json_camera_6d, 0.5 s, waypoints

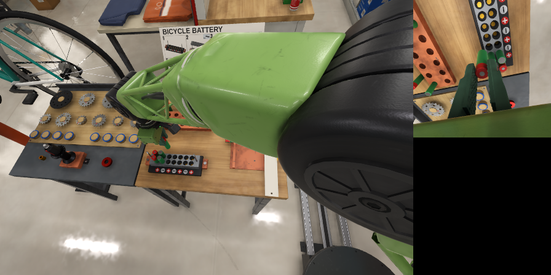R -147 13 676, 12 46 88, -11 89 -45, 17. Camera 727, -12 -47 -88
{"arm": {"position": [-0.147, 0.013, 0.676], "rotation": [0.987, 0.040, -0.157, -0.107, 0.886, -0.450], "gripper": 0.017}}

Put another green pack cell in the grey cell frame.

{"arm": {"position": [-0.156, 0.068, 0.706], "rotation": [0.987, 0.040, -0.157, -0.107, 0.886, -0.450], "gripper": 0.010}}
